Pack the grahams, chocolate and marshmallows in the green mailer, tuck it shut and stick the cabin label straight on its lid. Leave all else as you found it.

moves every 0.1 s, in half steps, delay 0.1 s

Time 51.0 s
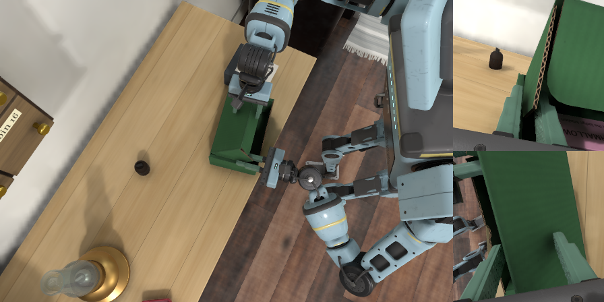C573 R514736352496598479404502527058e550685431 L507748319404509528528501596015e595757236

L538496488
R500502500501500502500 L547496482
R502510499504500511500 L547496471
R503520497507500523500 L538496460e534476455
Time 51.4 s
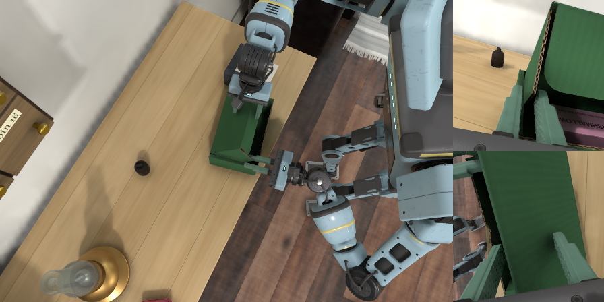C573 R514736352495598479404501527058e551685432 L515747316404509528528501596015e602756231

R509528495509500529500 L524498452e527468449
R513532495509500529500 L512498448e521464449
R513534495509500529500 L503500463e514474465
R512534498507500529500 L498500484e505488485
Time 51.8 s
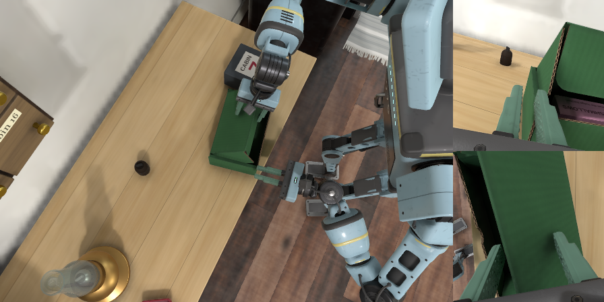C573 R516740351477596485405482526058e551685432 L520747307404509528528501596015e606750222

R509534496506500528500
R510536498507500525520
R516526496503500507500 L500500500
R523512493496500484500
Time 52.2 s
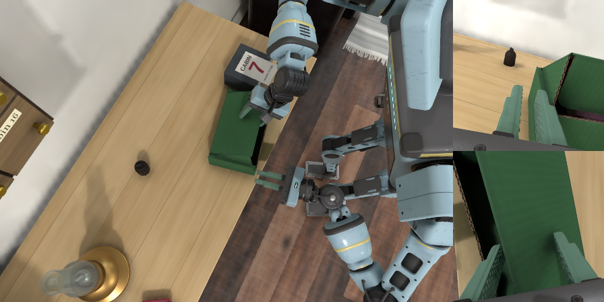C573 R518747350456589491412459524059e550686431 L520747305404509528528501596015e607749221

R527508492492500467500
R527514492489498459500
R519520495489500459500
R518522495488500464500
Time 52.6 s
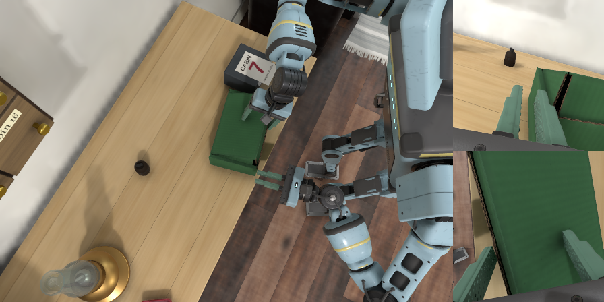C573 R523748349473595486406477526079e550688432 L520747305404509528528501596015e607749221

R514526497492500473500
R507534497495500482500
R506528498498500490500
R504514499
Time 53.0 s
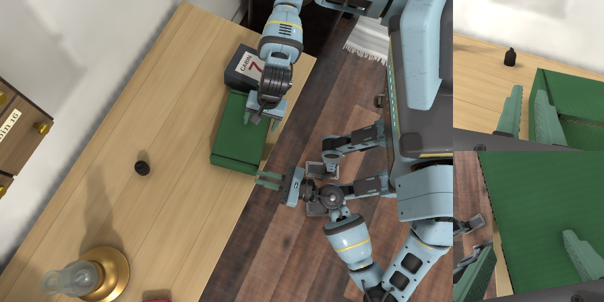C573 R525754348492598480404498527078e551694432 L520747305404509528528501596015e607749221

hold
hold
hold
R504478499e500482500 L506498526496500501514
R500446504498500494500 L514492554493504503500
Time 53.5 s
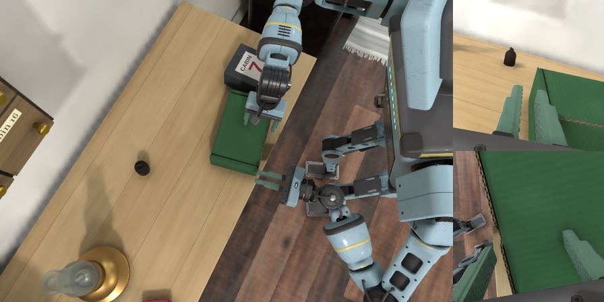C573 R525754348492598481404498527078e551694432 L520747305404509528528501596015e607749221

R474424532489500500500 L526484584483510506500
R449434562484500502500 L536482604472516511500e460538564
R428452586478500504500 L541484617461522515500e448530565
R422472592476498505500 L541492619451528519500e444518560
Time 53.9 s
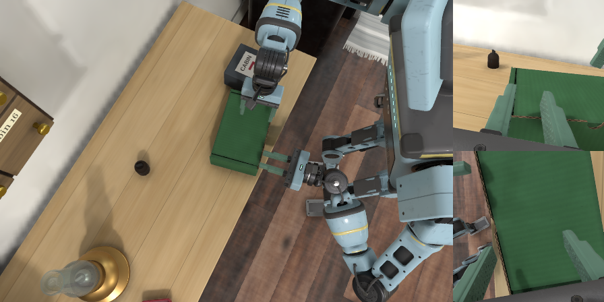C573 R520741355492596475404500527078e554688439 L525744321406508533534514593029e602756232

R433480577481500505500 L541504617443536524500e439506553
R452482555489500504500 L542512615439540530500e434494545
R475490529 L540518611436544535500e426484541
R491496510 L540520609438546539500e420474542
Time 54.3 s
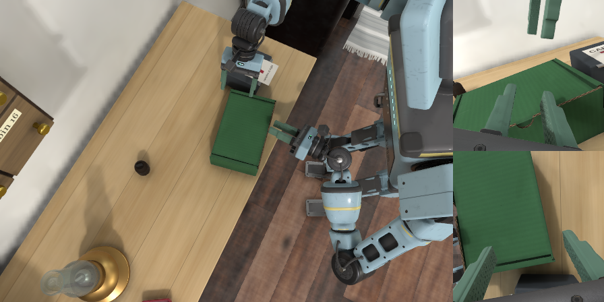C573 R506736371490592462404500527078e560691451 L534744347415510552548555568029e589758244

L537522608440546540500e415466548
L536518610443546541500e409458559
L531510614449546539500e410450573
L526504612458542535500e416444582
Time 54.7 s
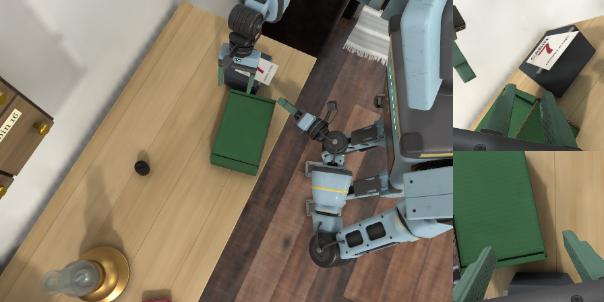C573 R505736372489592462404500527078e561691451 L543748374435516574538592514029e566749259

L516496592471532526500
L505496564482520515500
L500496534492510507500
hold
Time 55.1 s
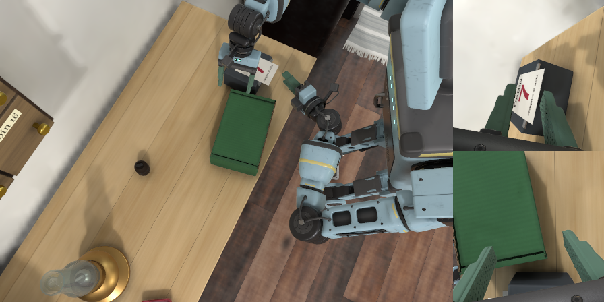C573 R505736372489592462404500527078e561691451 L546748391448521583522597489029e557741271

hold
hold
hold
L489518504
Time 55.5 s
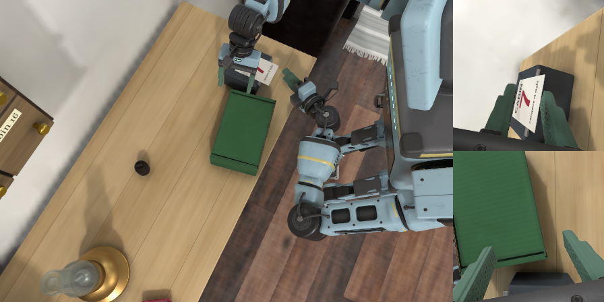C573 R505736372489592462404500527078e561691451 L546748392448521583521597489029e557741271

L478534510500500500492
L473536513
L469526514
L468514517
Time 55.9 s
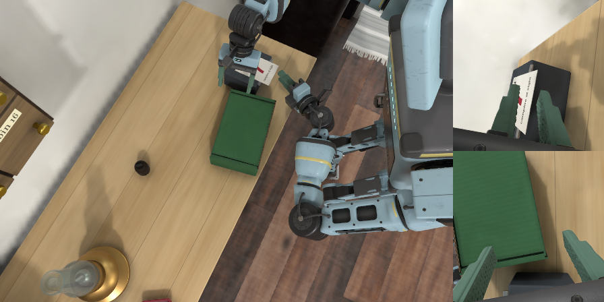C573 R505736372489592462404500527078e561691451 L541754394448521583521597489021e558743272

L472504515
L482500509
hold
L498500501
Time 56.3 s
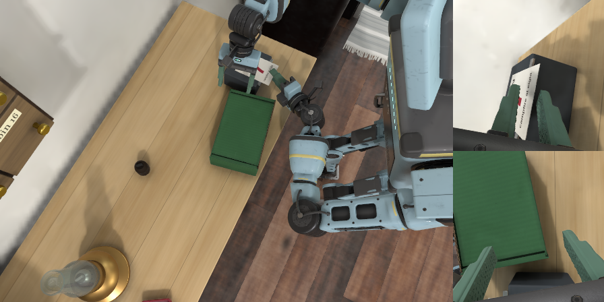C573 R505736372489592462404500527078e561691451 L536755396448521583521597489021e557742274

L500500500500500500478
L500500500
hold
hold
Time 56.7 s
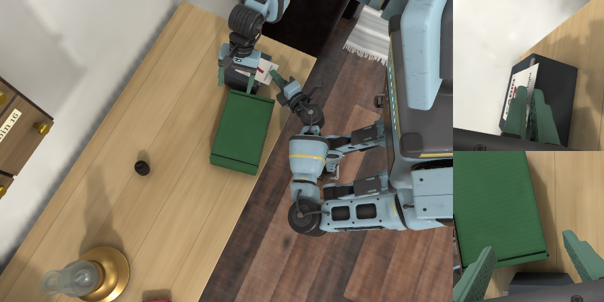C573 R505736372489592462404500527078e561690451 L536754396448520583521597489001e557742274

hold
hold
hold
R499508481500500500460 L504486499
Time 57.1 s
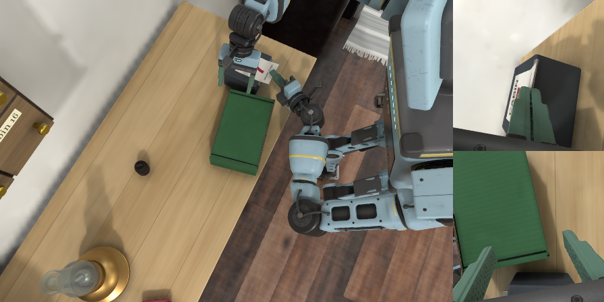C573 R505736372489592462404500527078e561691451 L536754396448520583520597490000e557742274

R498514460498500501460 L507464495e477472500
R497518454498502501460 L510442494e473462502
R498514460500502500460 L508438493
R499508475500500500460 L509428490
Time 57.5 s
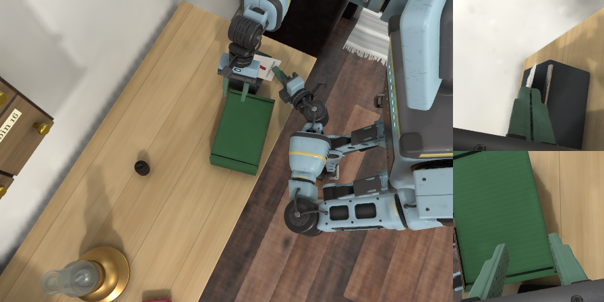C573 R505739365489591461404500527040e558692448 L537745395448521583521597489000e554738274

R499506492500500500467 L511430479500496500500
L515450443499490503500
L520478407499486503500e506500433
R502500499 L515494383500484500500e519506409
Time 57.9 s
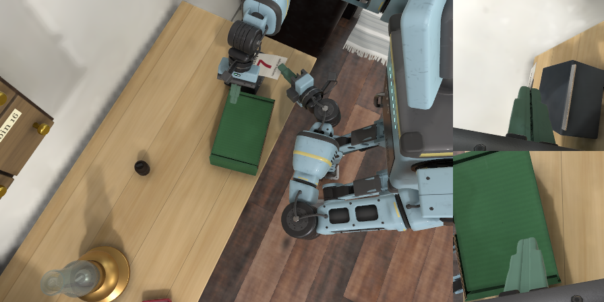C573 R504740363489591461404500527000e557692445 L540733387444521580521597489000e550732271

L503500379500484500500e527504397
L483502382500486500500e532492389
L461504387502488499500e537476383
L440510399501490497500
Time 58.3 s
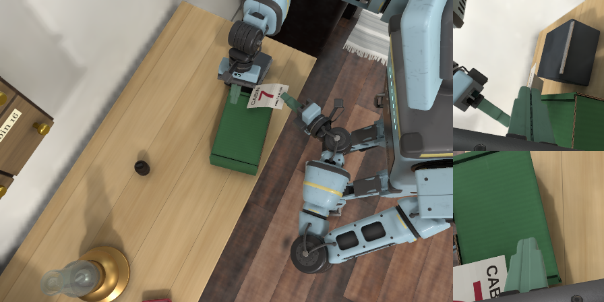C573 R505740363489591461404500527000e557692445 L539733361436521574522597492000e555732250

L429514416501494497500
L434516440500496500500
L447516463
L470510484
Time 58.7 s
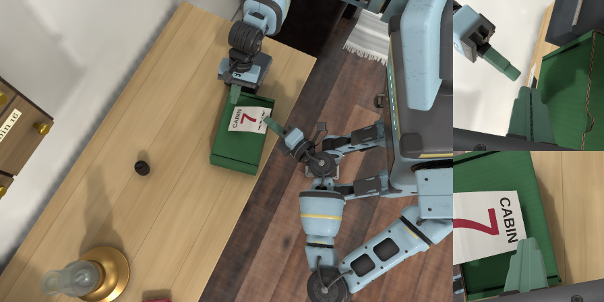C573 R505739363489591461404500527000e557692445 L524736345433521571523597493000e564724229

hold
hold
hold
R493506477 L500514500
R485514456 L500526500
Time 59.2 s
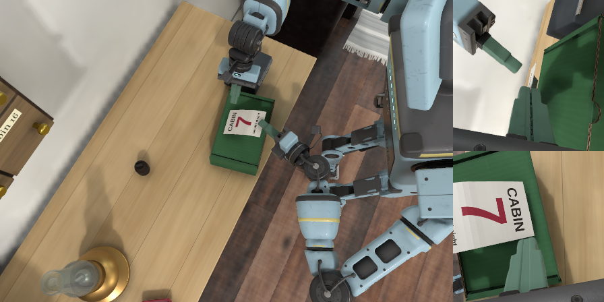C573 R505740363489591461404500527000e557692445 L523737344433521571523597493000e564724228

R480520443500498500500 L500534500502498499500
R481522445 L500534500
R486530458 L502534499e509514501
R491536476 L502528499
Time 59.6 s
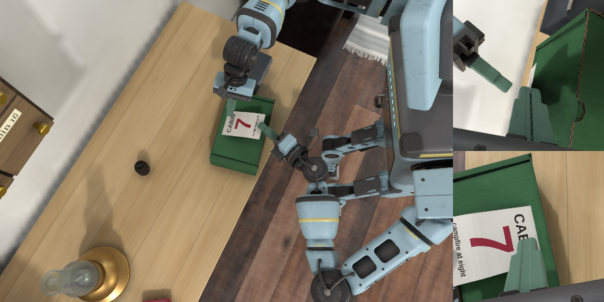C573 R501744351489591461404500526000e551695434 L523744344432521571523597494000e567729228

R496540491 L500516500
R499538498
R500524500
L500500500
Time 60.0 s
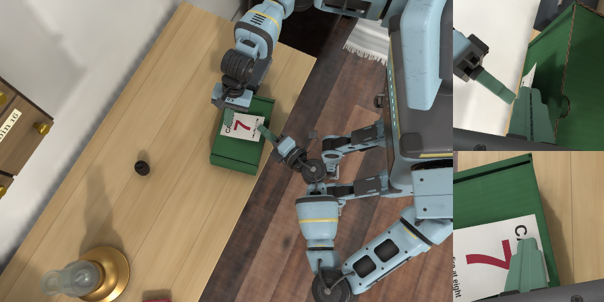C573 R500752349489591461404500527000e551699432 L523747344432521571523597494000e567730228

hold
hold
R500502500
R500506500
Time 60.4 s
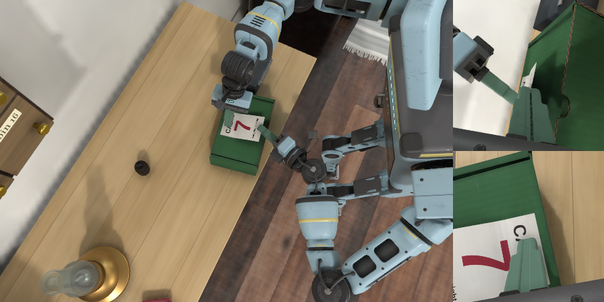C573 R500753349489591461404500527000e551699432 L523747344432521571523597494000e567730228

R500510500
R500510500
hold
L502500499500500500500
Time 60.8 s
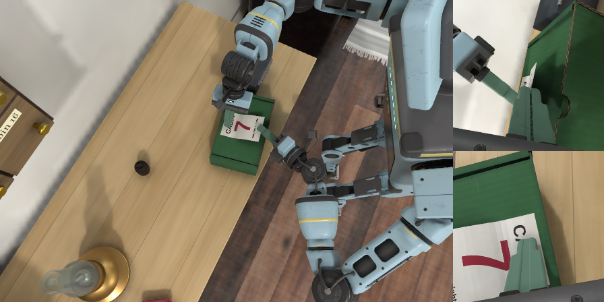C573 R500753349489591460404500527000e551699432 L523747344432521570523597494000e567730229

hold
R498508501
L500498500
hold
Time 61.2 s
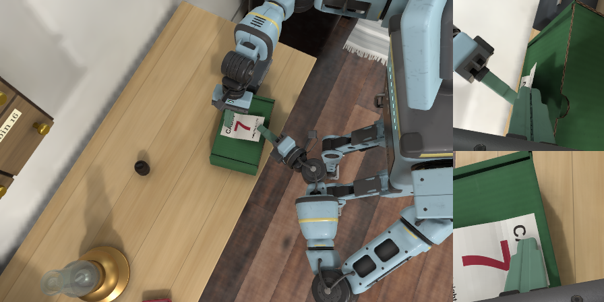C573 R500753349489591460404500526000e551699432 L523747344432521570523597493000e567730229

hold
hold
L502500499500500500513
R498506501
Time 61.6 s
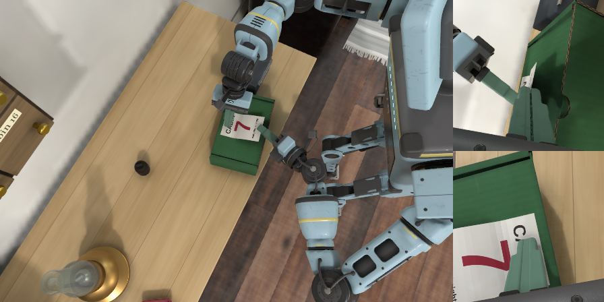C573 R500753349489591460404500526000e551699432 L523747344432521570523597493001e567730229

hold
L497500499
L515498494
L548496486
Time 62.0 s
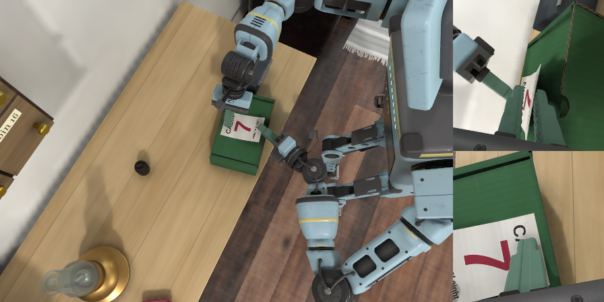C573 R500753349489591460404500526000e551699432 L524747344432521570523597493013e567730229

L566500481
R500508500 L558504484
L539518489
L521536494
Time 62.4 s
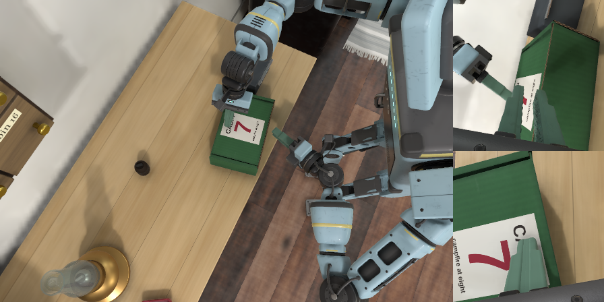C573 R500753349489591461404500527000e551699432 L536747340432521570523597493013e573732225

L506548498e518518502
L491550504
L481538505
L475522507
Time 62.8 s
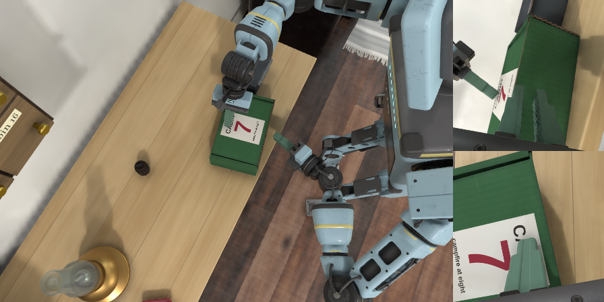C573 R500753349489591460404500527000e551699432 L536757340432521570523597493013e577737225

L478508504
L488502502
hold
hold
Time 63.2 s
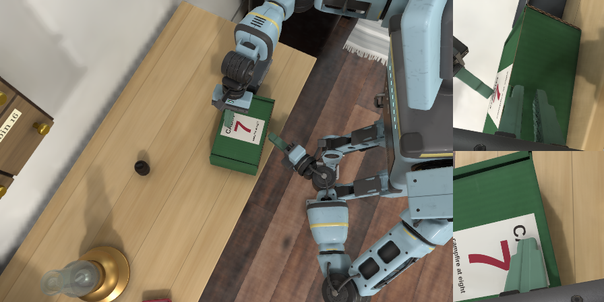C573 R500753349489591461404500527000e551699432 L533759341432521570523597493013e576737226

hold
R506508500
R519508495
R533508492
R539508489
R541508489
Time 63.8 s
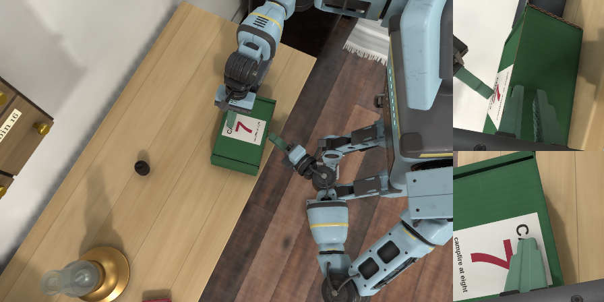C573 R503753348488591461404499527000e552699434 L533759341432521571523597493013e576737226

R541508489
R539508489
R539508489
R539508489
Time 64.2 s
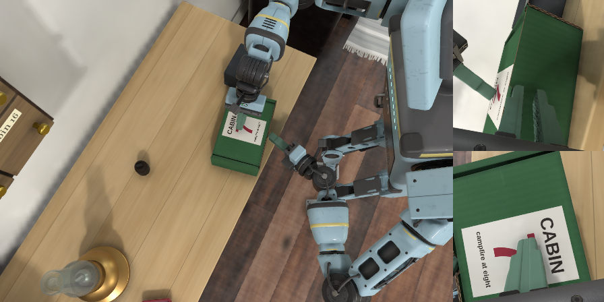C573 R510753346488591461404499527000e553699436 L533759341432521571523597493013e576737226

R539510489 L496500501
R539510489
R541508489
R540508487
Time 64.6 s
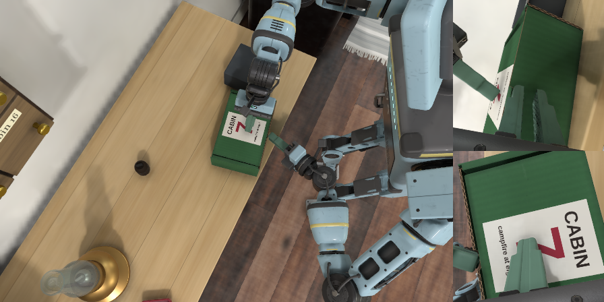C573 R518753344487591461404498527000e553700437 L533759341432521570523597493013e576737226

R540508487
R531508490
R518506495 L496500501
hold
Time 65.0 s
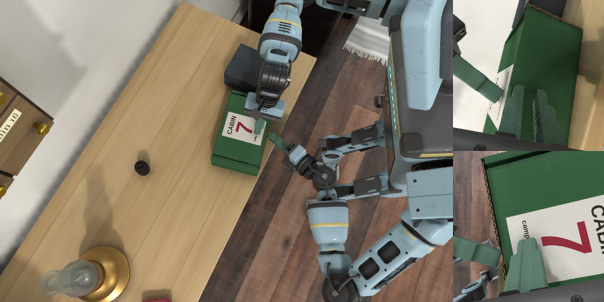C573 R524753343488591461404499527000e553700437 L533759341432521570523597493013e576737226

hold
R504506499
R504492499 L504500499
R504464500 L518500495
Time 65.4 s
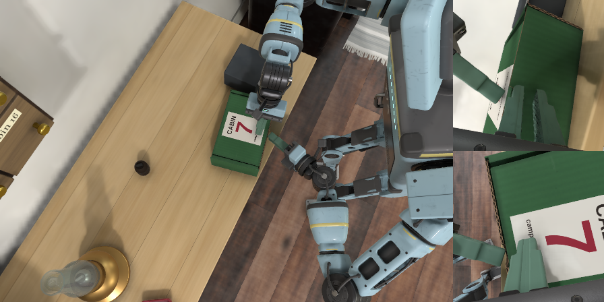C573 R525753342488591461404499527000e553700437 L533759341432521570523597493013e576737226

R502432516500500500540 L521494483
R511414545500500500540 L509482467
R518412568500500500540 L493466447
R521416582500498500540 L483452427e524430435
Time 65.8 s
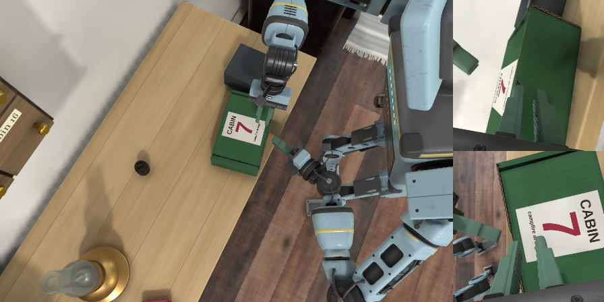C573 R527739349489591461404499527025e555694442 L536756336432521570523597493013e579735222

R519430576501498497540 L480446414500500500540e536414426
R516446558501500497534 L477442408502500499540e549410428
R510466537 L476442409502500499540e558412435
R504488516500500500500 L476444411500500500540e563414446
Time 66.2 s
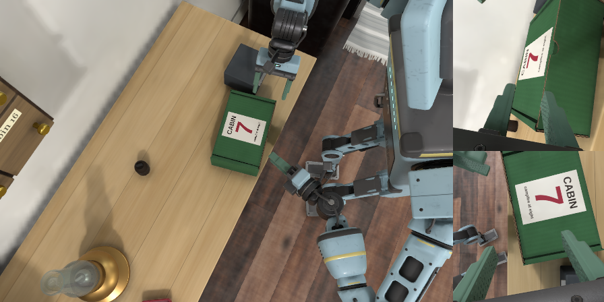C573 R530724364489591461404500526080e564686455 L531742315432521570524597494046e590714204

L479450422500500500534
L482462443
L489478466
L494490485
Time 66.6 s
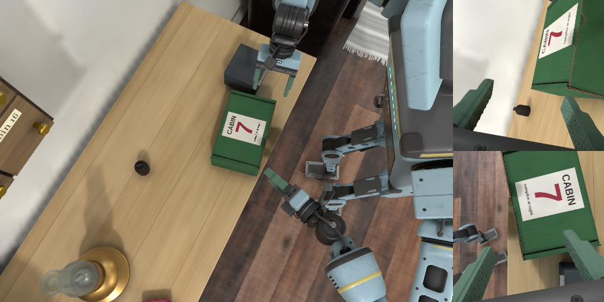C573 R530724364489591461404500526080e564686456 L527734302432521570524597494080e599703198

hold
hold
hold
hold
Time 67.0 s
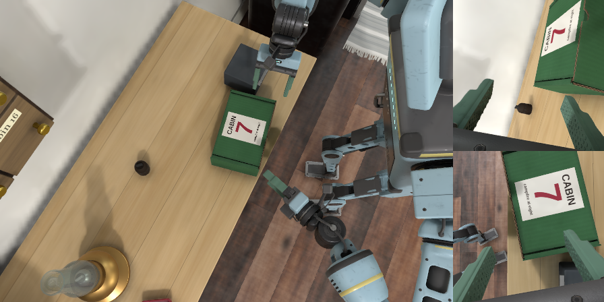C573 R530724364489591461404500526080e564686456 L527733301432521570524597494080e600701198

hold
hold
hold
hold
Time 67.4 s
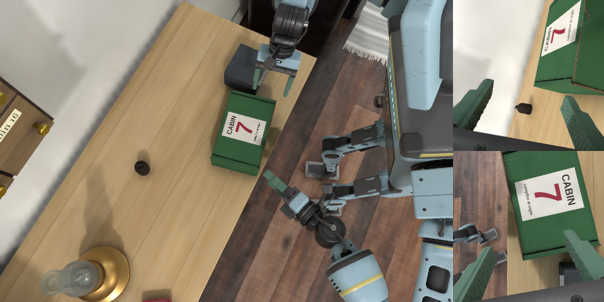C573 R530724364489591461404500526080e564686456 L527734301432521570524597494080e600701198

done
